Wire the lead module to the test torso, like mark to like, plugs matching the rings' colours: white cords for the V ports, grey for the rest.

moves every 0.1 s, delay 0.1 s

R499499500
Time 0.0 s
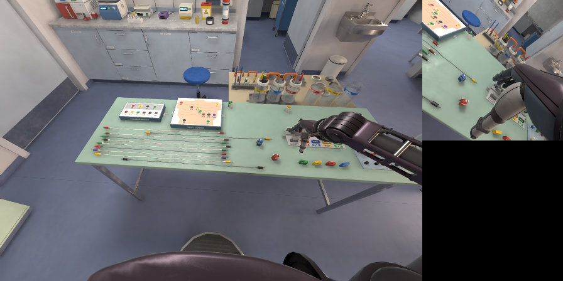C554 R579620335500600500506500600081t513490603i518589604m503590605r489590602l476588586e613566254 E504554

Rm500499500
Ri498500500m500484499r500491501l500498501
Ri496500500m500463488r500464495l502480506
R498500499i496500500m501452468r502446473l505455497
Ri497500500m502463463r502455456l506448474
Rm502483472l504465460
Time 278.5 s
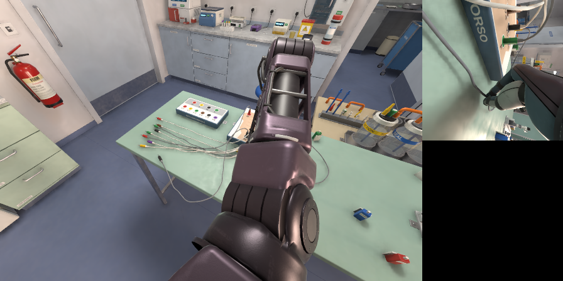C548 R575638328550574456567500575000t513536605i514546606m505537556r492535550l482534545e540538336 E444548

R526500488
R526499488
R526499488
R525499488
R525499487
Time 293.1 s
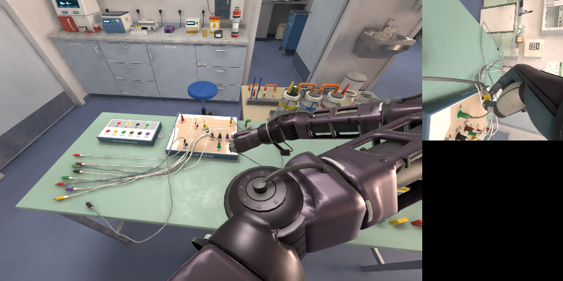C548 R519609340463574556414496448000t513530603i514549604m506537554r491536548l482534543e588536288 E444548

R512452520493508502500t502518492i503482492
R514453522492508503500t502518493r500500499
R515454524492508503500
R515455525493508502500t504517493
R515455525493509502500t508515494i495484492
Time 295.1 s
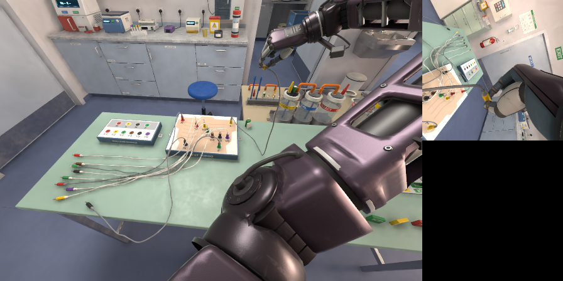C548 R539552368473588538404476488001t510530604i514549605m506538553r492536547l482535543e573511291 E444548

hold
hold
hold
B501500501
B507503505
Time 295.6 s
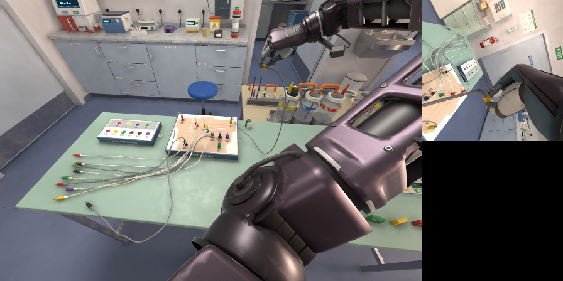C548 R539552368473588538404476488000t508531603i513549605m506538553r492536547l482535543e573510291 E444548

R498500500 B517507512
B528511518
B537515524
B544518529
B550521533
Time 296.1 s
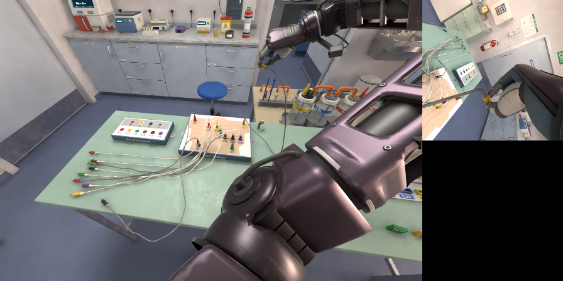C548 R538552368473588538404476488000t508531603i513549605m506538553r492536547l482535543e571510291 E443548

B555524536
B559526539
B560526540
B561526541
B558525539
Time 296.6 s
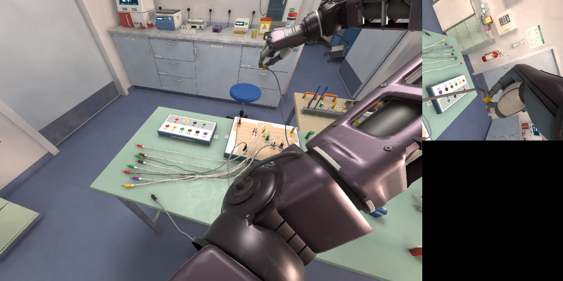C548 R538552368473588538404476488000t508531603i513549605m506538553r492536547l482535543e572510291 E444548

B556524537
B551522534
B544519530
B537516525
B528512518
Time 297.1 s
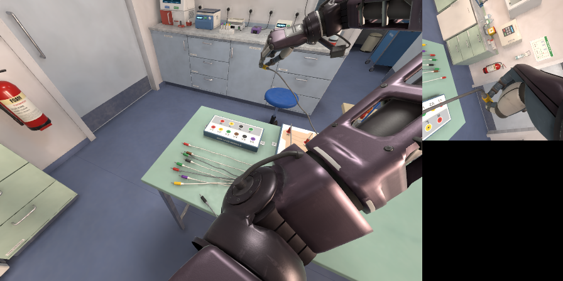C548 R539552368473588538404476488000t508531603i513549605m506538553r492536547l482535543e574510291 E444548

B519507512
B509503506
hold
hold
hold
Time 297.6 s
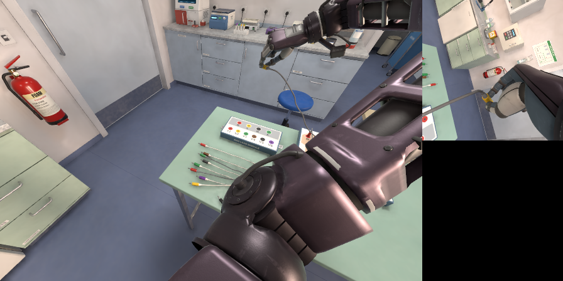C548 R539552368473588538404476488000t508531603i513549605m506538553r492536547l482535543e573511291 E444548

hold
hold
hold
hold
hold
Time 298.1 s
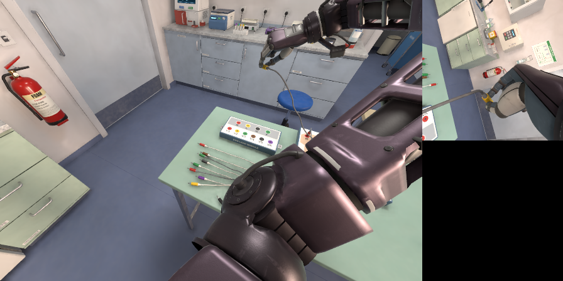C548 R539552368473588538404476488000t508531603i513549605m506538553r492536547l482535543e573511291 E444548

hold
hold
hold
hold
hold
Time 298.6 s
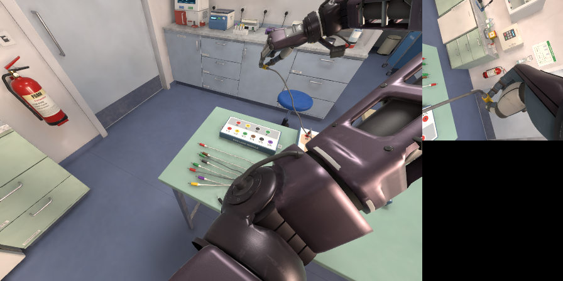C548 R539552368473588538404476488000t508531603i513549605m506538553r492536547l482535543e573511291 E444548

hold
hold
R499505502496504502500t501508498
R500510506492508504500t501507498i501493498
R501514509489511506500t502507498
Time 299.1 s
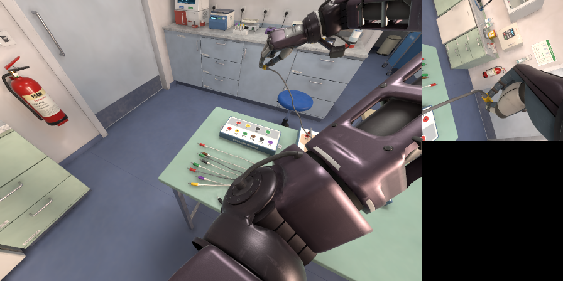C548 R539553368473589537404474491000t507531603i513549605m506538553r492536547l482535543e573511292 E444548

R501517510488513507500i501494498
R502520511488514507500t503506498
R502521511488513507500m500500501
R502523512487513507500r500500501
R502523513487513507500i501495498
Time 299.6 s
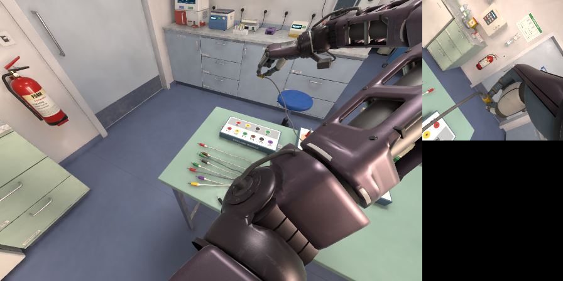C548 R540563374468592524409463520000t507530603i514549605m506538553r492536547l482535543e573515297 E444548

R502523513487514507500
R502523512488513506500
R503523512488513506500
R503523512487513507500
R502524512487514507500
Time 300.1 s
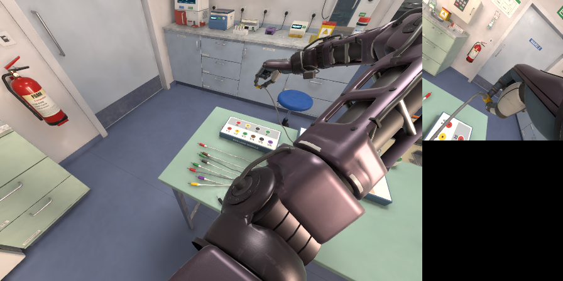C548 R542575380460591510423461550000t507530603i514549604m506538554r492536548l482535543e572521305 E444548

R502524512487514507500
R503523511488513507500
R503523511488513507500
R502524511488513506500
R502525510487513506500
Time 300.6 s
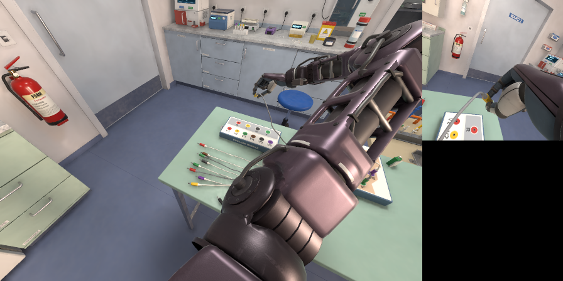C548 R544588387449586500444467576000t507530603i514549604m506538554r492536548l482535543e571529312 E444548

R502525509487513507500
R502525509487514507500
R502525508488514506500
R501525506488513506500
R500525504488513507500
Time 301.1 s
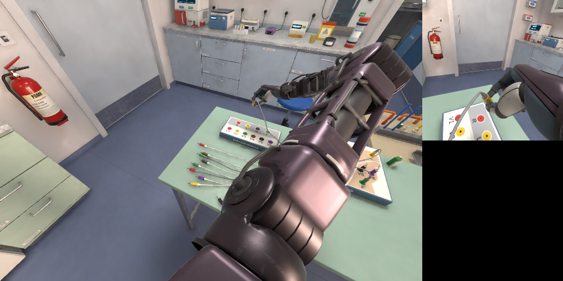C548 R545602392437578494469482593000t507531603i514549604m506538554r492536548l482535543e569538319 E444548

R501525504488513507500
R501524503490511505500
R500521501492508504500
R499519500
R499517500
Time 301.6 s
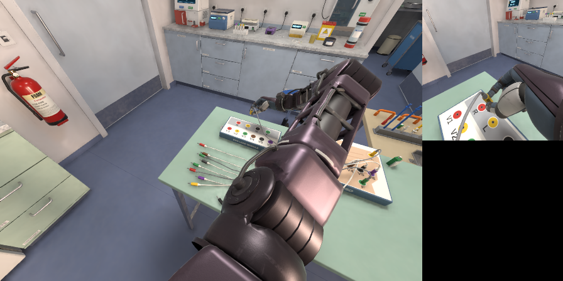C548 R546615394428569493490499599000t507531603i514549604m506538554r492536548l482535543e567546323 E444548

R499513500
R499511499500500499500
R498509499
R499507499
hold
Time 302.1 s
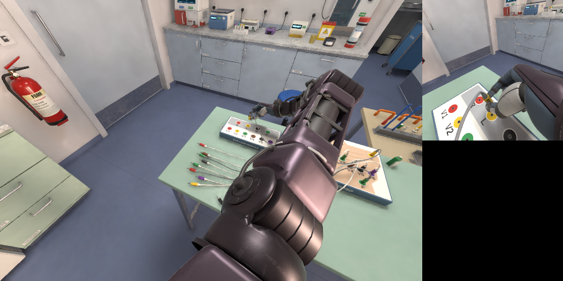C548 R546622394427568493491500600000t507531603i514549604m506538554r492536548l482535543e565552325 E444548

hold
hold
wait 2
R499499498
hold
hold
